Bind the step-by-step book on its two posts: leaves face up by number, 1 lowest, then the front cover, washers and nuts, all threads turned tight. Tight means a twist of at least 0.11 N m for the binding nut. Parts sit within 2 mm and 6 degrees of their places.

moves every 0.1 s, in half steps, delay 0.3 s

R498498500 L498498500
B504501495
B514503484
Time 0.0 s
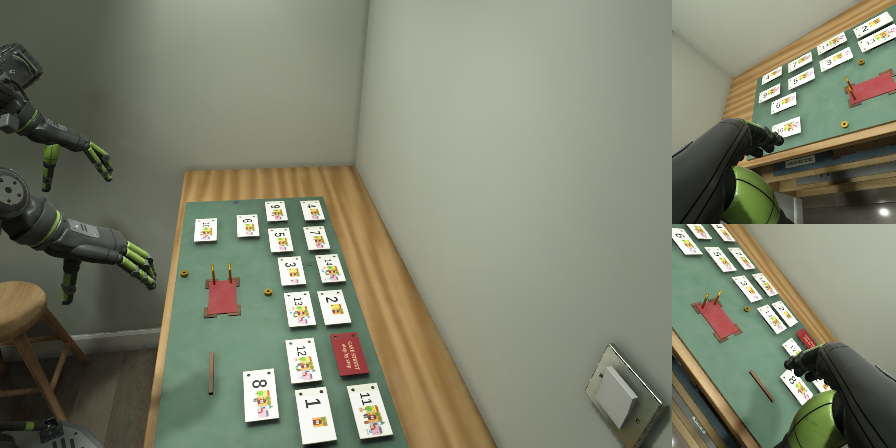C533 R416632398501600501585499553096t515488623i521606624m504606625r487607622l472604602e384605311 L370630476500600500415500447096t515512623i521394624m504394625r487393622l472396602e318588533

B527505468
L506502509 B539506454
B548507443
B552507438
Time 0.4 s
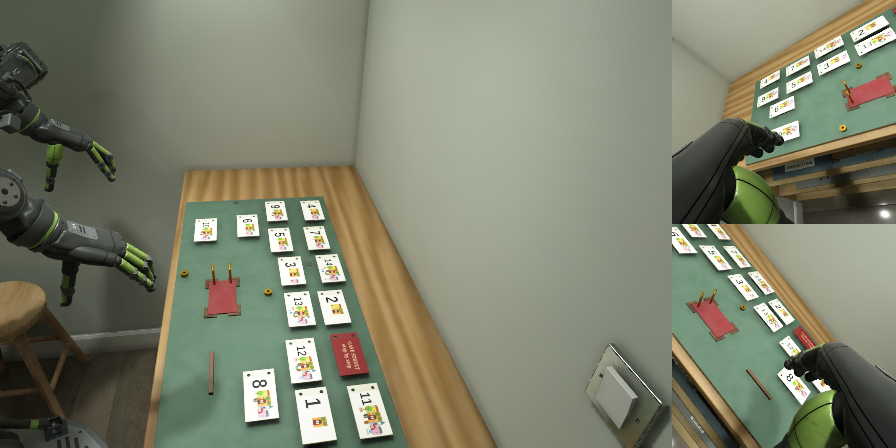C533 R418632395501600501587498548096t515488623i521606624m504606625r487607622l472604602e383605312 L375629475500600501413501451096t515512623i521394624m504394625r487393622l472396602e328588536

B554508436
B550507441
B543506449
R491496498 B533505459
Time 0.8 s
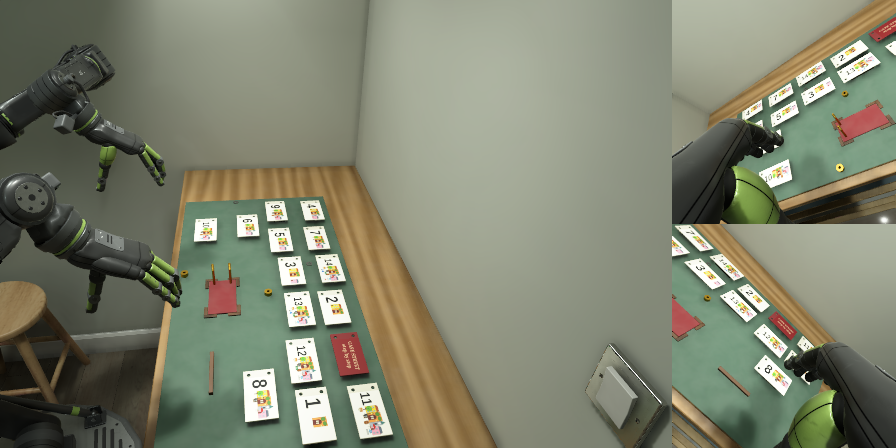C533 R433632388501600500596499529096t515488623i521606624m504606625r487607622l472604602e380606312 L408630476499600500405500470096t515512623i521394624m504394625r487393622l472396602e368588543

B521504474
B509502489
hold
hold
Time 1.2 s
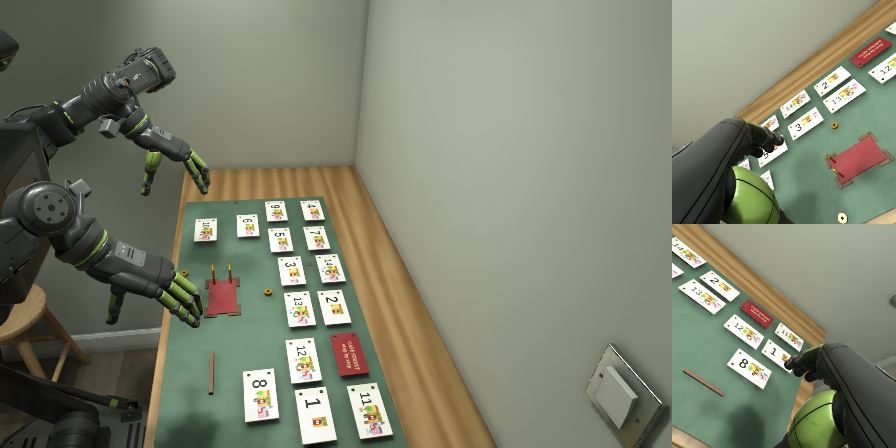C533 R439632383501600500598499519096t515488623i521606624m504606625r487607622l472604602e378606313 L424630472499600501402499480096t515512623i521394624m504394625r487393622l472396602e395588543

B501500499
R503502505503500503500
R505504513510502506500
R498504521518504508500
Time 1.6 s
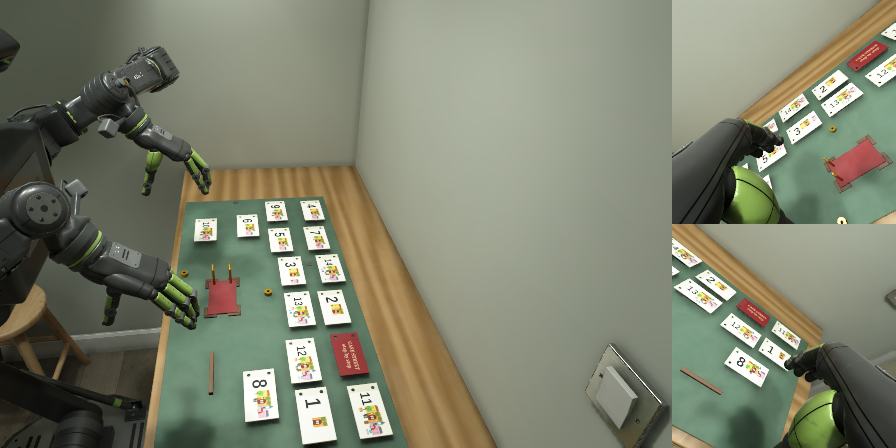C533 R437632382501600501598499519096t515488623i521606624m504606625r487607622l472604602e378606313 L422629471500600501402500481096t515512623i521394624m504394625r487393622l472396602e396588543

R491502525525506511500
R489500531530510514500e497508497
R490498537537512518500e495506497
R492494545544514523500e497512497
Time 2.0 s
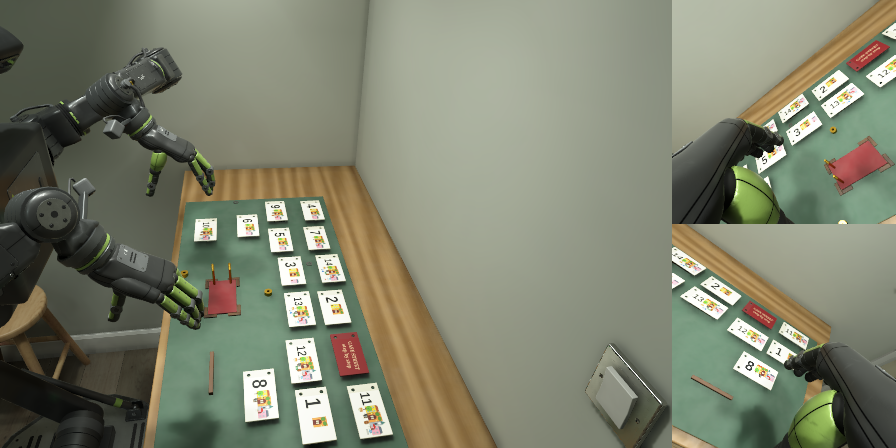C533 R438633386495599513599503516096t515488623i521606624m504606625r487607622l472604602e378608313 L424630472500600501402500481096t515512623i521394624m504394625r487393622l472396602e396588543

R492490549551516528500e500520498
R495482552556518533500e499522496
R500472553564522537500e502524498
R505464552567526543500e504526499
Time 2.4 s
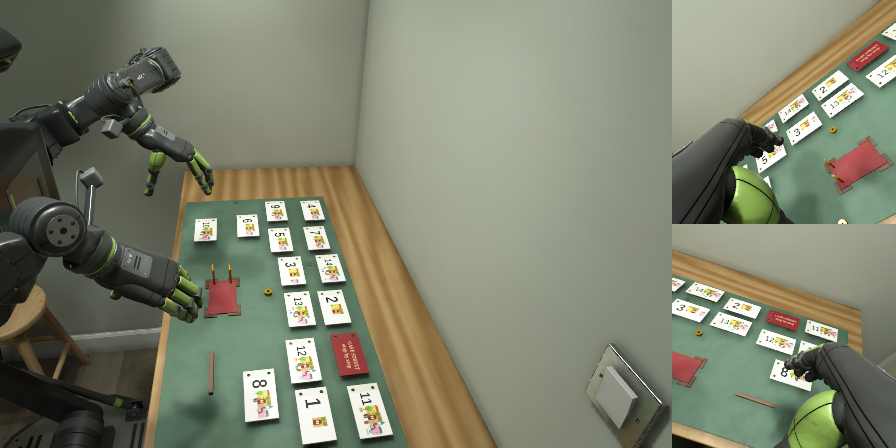C533 R436631398480584551598519508096t515488623i521606624m504606625r487607622l472604602e378609312 L424630472500600501402500481096t515512623i521394624m504394625r487393622l472396602e396588543

R513452548570528548500e508526500
R522444542574530555500e506526499
R534438533577532559500e511528502 Le500500500
R548436520578532565500e515528503
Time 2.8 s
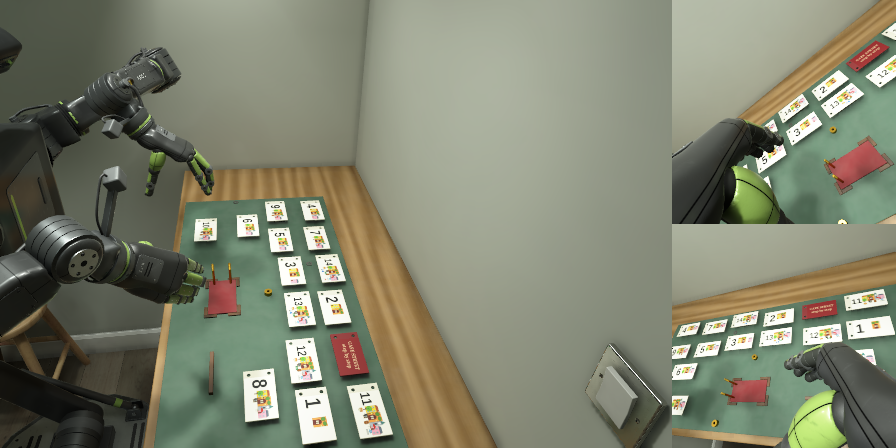C533 R437623409472545585590544506096t515488623i521606624m504606625r487607622l472604602e378614312 L424629472500600501402500481096t515512623i521394624m504394625r487393622l472396602e396588543

R563436508580534572500e517524504 Le500498500
R579446495579534579500e519520504
R588460482577534581500e522520507
R598478470576532585500e522518507
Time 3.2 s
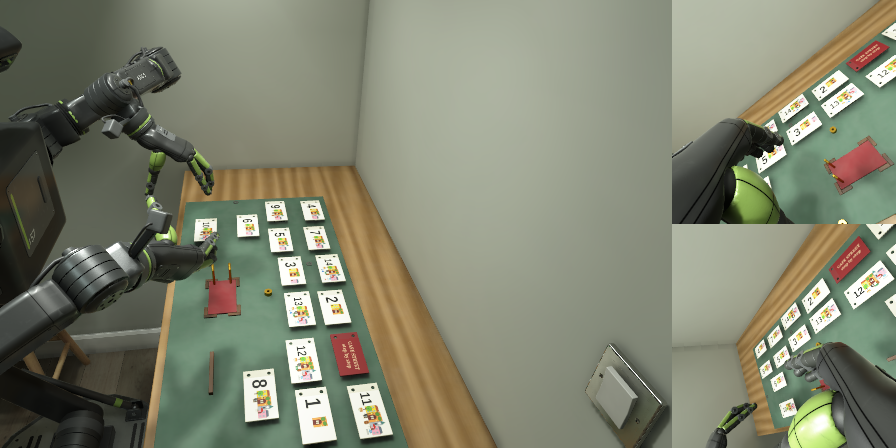C533 R448607413491476597562575524096t515488623i521606624m504606625r487607622l472604602e381620313 L424629472500600501402500481096t515512623i521394624m504394625r487393622l472396602e396588543

R604498461577532589500e522512507
R614512452583534596500e529512512
R621524444588536599500e536514516
R616538443590536599500e539510518
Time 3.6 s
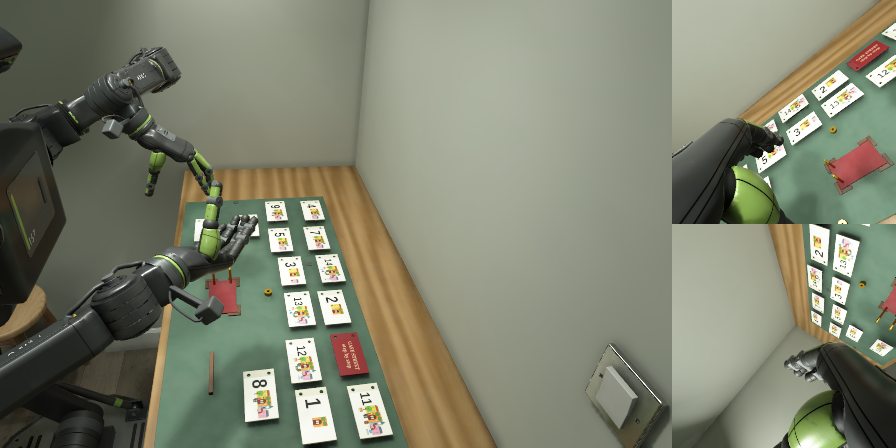C533 R472600405543436564521576562096t515488623i521606624m504606625r487607622l472604602e387624315 L424630472500600501402500481096t515512623i521394624m504394625r487393622l472396602e396588543

R605556448589534597500e541500520
R589572458586534594500e544498523
R571582468580534591500e542496523
R554590476575534588500e537488520
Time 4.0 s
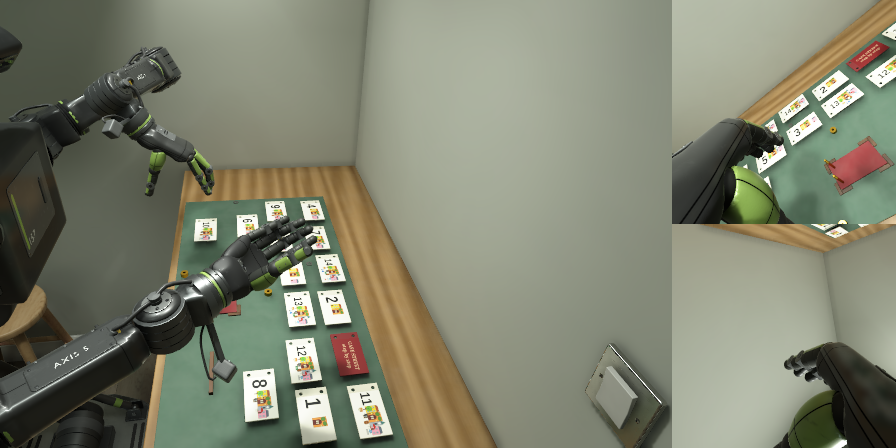C533 R501610390594465507502524597096t515488623i521606624m504606625r487607622l472604602e395626319 L424630472500600501402500481096t515512623i521394624m504394625r487393622l472396602e396588543

R537590484570536583500e540482524
R521584491562540578500e538480524
R505576497557540573500e536478525
R495568497550540567500e529476520
